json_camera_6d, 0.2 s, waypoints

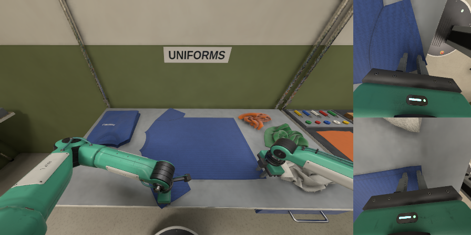R 442 289 621, 0 76 64, 0 64 -76, 25. L -47 356 541, 0 76 64, 0 64 -76, 26. Base. Head 0 40. Camera 1436, 0 -77 -64
{"right": {"position": [0.442, 0.289, 0.621], "rotation": [1.000, 0.000, 0.000, 0.000, 0.644, -0.765], "gripper": 0.025}, "left": {"position": [-0.047, 0.356, 0.541], "rotation": [1.000, -0.002, 0.000, 0.001, 0.645, -0.764], "gripper": 0.026}, "base": [0.000, 0.000, 0.000], "head": [0.001, 0.697]}

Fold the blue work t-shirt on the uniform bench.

{"right": {"position": [0.442, 0.292, 0.622], "rotation": [1.000, 0.000, 0.000, 0.000, 0.638, -0.770], "gripper": 0.024}, "left": {"position": [-0.047, 0.358, 0.543], "rotation": [1.000, -0.001, 0.001, 0.002, 0.643, -0.765], "gripper": 0.025}, "base": [0.000, 0.000, 0.000], "head": [0.000, 0.697]}
